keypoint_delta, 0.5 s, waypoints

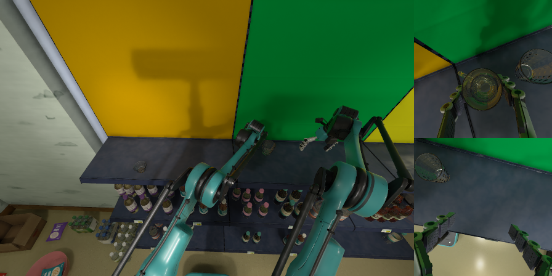R 565 641 591, 0 98 17, 100 0 -3, 116. L 256 714 715, 11 87 49, 98 0 -21, 64. Camera 799, 0 69 73, 100 0 0

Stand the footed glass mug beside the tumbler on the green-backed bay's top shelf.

R500500500 L497499499492500503510500499
